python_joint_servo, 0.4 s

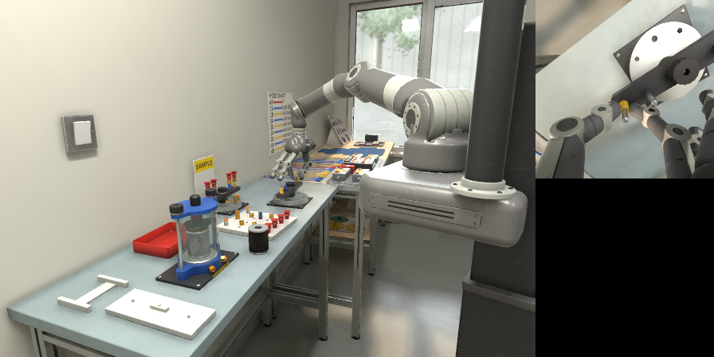R joints 42 71 35 44 -58 86 -117, 721 -354 943, 1 4 -100, 27 96 4, 10, tips 0 -17 176, 30 110 168, 0 16 178, -30 110 168. Torso joints 827. Base. Camera -173 772 1257, 67 -71 -22, -73 -69 -3
arm.servo_j([0.729, 1.239, 0.618, 0.773, -1.004, 1.498, -2.038])
arm.gripper.move(0.010)
arm.move_thumb(0.000, -0.017, 0.176)
arm.move_index(0.030, 0.110, 0.168)
arm.move_middle(0.000, 0.016, 0.178)
arm.move_ring(-0.030, 0.110, 0.168)
torso.move(0.827)
base.move(0.000, 0.000, 0.000)

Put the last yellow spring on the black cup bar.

arm.servo_j([0.729, 1.238, 0.618, 0.774, -1.003, 1.497, -2.037])
arm.gripper.move(0.007)
arm.move_thumb(0.000, -0.018, 0.176)
arm.move_middle(0.000, 0.015, 0.178)
